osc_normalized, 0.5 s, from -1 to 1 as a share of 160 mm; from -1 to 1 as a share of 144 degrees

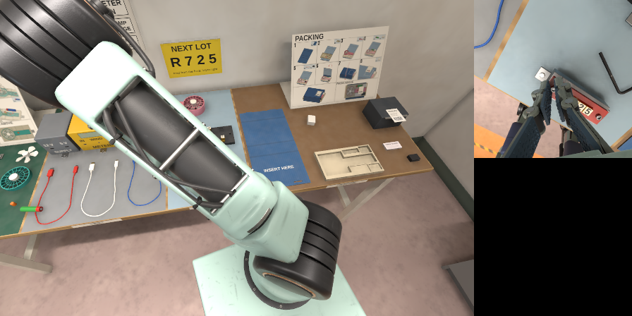R 399 117 53, 0 1 -100, 62 -78 0, 8. Base. Camera -13 110 754, 52 -19 -83, -35 -94 0

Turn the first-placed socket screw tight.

[-0.009, 0.002, 0.001, -0.001, -0.003, 0.138, 0.67, 0.000, 0.000, 0.000]
